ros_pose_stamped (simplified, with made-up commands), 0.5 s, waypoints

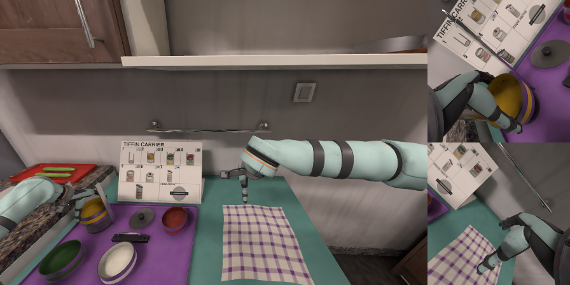R 527 -71 245, 0 0 -100, 100 0 0, 81, tips 13 -10 103, 18 89 104, 3 90 105. L 547 505 97, -3 2 -100, -98 18 3, 81, tips 14 14 102, 18 -95 100, 3 -94 104. Base. Camera 173 6 575, 90 4 -43, 4 -100 -1
right_pose: {position: {x: 0.5273, y: -0.0711, z: 0.2451}, orientation: {x: -0.707, y: -0.707, z: 0.002, w: 0.000}}
right_gripper: {position: 0.0806}
right_thumb: {thumb_x: 0.0126, thumb_y: -0.0103, thumb_z: 0.1033}
right_index: {index_x: 0.0178, index_y: 0.0890, index_z: 0.1043}
right_middle: {middle_x: 0.0034, middle_y: 0.0896, middle_z: 0.1053}
left_pose: {position: {x: 0.5469, y: 0.5048, z: 0.0971}, orientation: {x: 0.641, y: -0.767, z: -0.015, w: 0.005}}
left_gripper: {position: 0.0806}
left_thumb: {thumb_x: 0.0144, thumb_y: 0.0135, thumb_z: 0.1017}
left_index: {index_x: 0.0176, index_y: -0.0950, index_z: 0.1003}
left_middle: {middle_x: 0.0034, middle_y: -0.0937, middle_z: 0.1037}
base: {forward: 0.0000, left: 0.0000, turn_left: 0.000}

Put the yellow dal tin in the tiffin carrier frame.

right_pose: {position: {x: 0.5260, y: -0.0716, z: 0.2459}, orientation: {x: -0.707, y: -0.707, z: 0.001, w: 0.000}}
left_pose: {position: {x: 0.5552, y: 0.5050, z: 0.0618}, orientation: {x: 0.642, y: -0.767, z: -0.014, w: 0.002}}
left_thumb: {thumb_x: 0.0112, thumb_y: -0.0033, thumb_z: 0.1046}
left_index: {index_x: 0.0160, index_y: -0.0755, index_z: 0.1052}
left_middle: {middle_x: 0.0044, middle_y: -0.0782, middle_z: 0.1054}
base: {forward: 0.0002, left: 0.0004, turn_left: 0.000}
